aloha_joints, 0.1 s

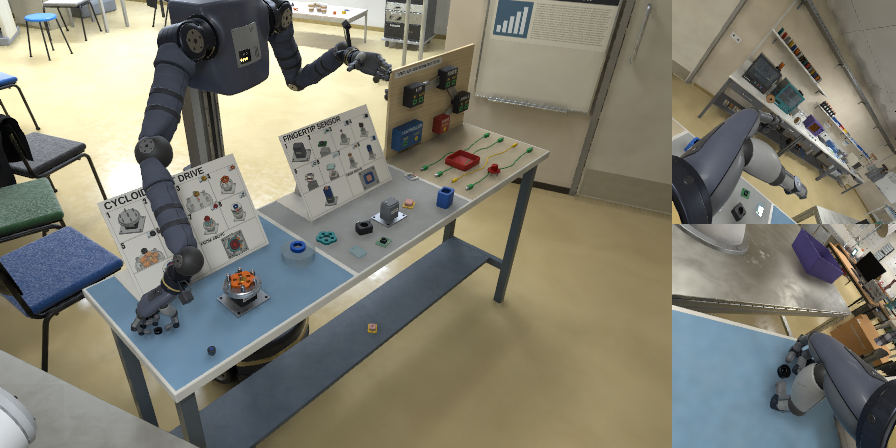R joints 16 48 -26 37 28 -71 120, 302 -696 -4, 0 0 -100, -68 -74 0, 18, tips 17 23 106, 17 70 107, 6 43 74, -10 40 66, -21 39 60. L joints -10 32 8 138 58 -36 70, 459 167 465, 35 -93 -7, -94 -35 -6, 96, tips 15 12 123, 21 -106 124, 4 -106 125, -13 -107 122, -28 -104 102. Torso joints 937. Base. Camera 1140 -1313 963, -39 73 -56, 88 48 1
[-0.167, 0.552, 0.135, 2.404, 1.007, -0.634, 1.228, 1.00, 0.015, 0.012, 0.123, 0.021, -0.106, 0.124, 0.004, -0.106, 0.125, -0.013, -0.107, 0.122, -0.028, -0.104, 0.102, 0.283, 0.845, -0.446, 0.648, 0.487, -1.240, 2.088, 0.19, 0.017, 0.023, 0.106, 0.017, 0.070, 0.107, 0.006, 0.043, 0.074, -0.010, 0.040, 0.066, -0.021, 0.039, 0.060, 0.937, 0.000, 0.000, 0.000]

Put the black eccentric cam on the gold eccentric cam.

[-0.164, 0.550, 0.132, 2.404, 1.003, -0.638, 1.230, 1.00, 0.015, 0.012, 0.123, 0.021, -0.106, 0.124, 0.004, -0.106, 0.125, -0.013, -0.107, 0.122, -0.028, -0.104, 0.102, 0.277, 0.844, -0.444, 0.650, 0.490, -1.233, 2.086, 0.17, 0.017, 0.027, 0.106, 0.017, 0.066, 0.108, 0.006, 0.043, 0.074, -0.010, 0.040, 0.066, -0.021, 0.039, 0.059, 0.936, 0.000, 0.000, 0.000]
